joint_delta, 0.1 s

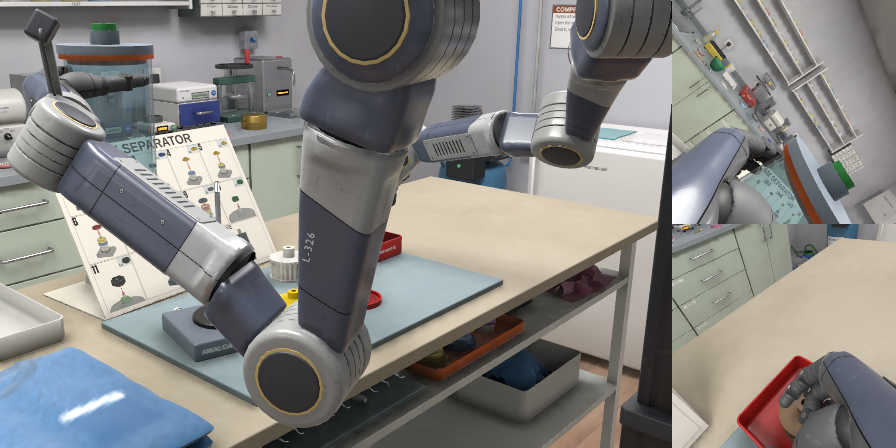R joints 45 56 -72 42 32 -30 92, 711 -427 111, 57 37 -73, 42 -90 -14, 25, tips 14 19 125, 15 74 125, 6 45 71, -10 40 62, -22 39 55. L joints 16 18 6 103 73 -58 38, 559 173 426, 34 -93 12, -94 -34 0, 94, tips 14 7 124, 20 -101 126, 4 -102 126, -13 -102 121, -28 -103 103. Torso joints 735. Base. Camera -280 663 515, 65 -70 -28, -73 -68 0

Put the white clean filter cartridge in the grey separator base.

R506471472566439509509499t500500500i500500500m500500502r500500502l500500502 L500499500500501502499485t503463502i500519503m501512500r500507501l500499500 T501 B500500500
